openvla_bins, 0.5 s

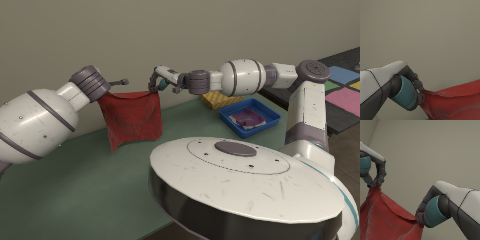R -131 -154 813, -61 40 68, -47 -88 10, 0, tips 19 52 153, 26 65 155, 6 61 155. L -340 -118 725, -21 40 89, 48 84 -26, 0, tips 22 -50 151, 31 -70 154, 6 -69 153. Base. Camera 773, -5 -76 -65

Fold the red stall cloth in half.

147 113 117 104 135 121 0 128 128 128 128 128 128 128 128 128 137 141 129 130 142 141 0 128 128 128 128 128 128 128 128 128 128 128 128
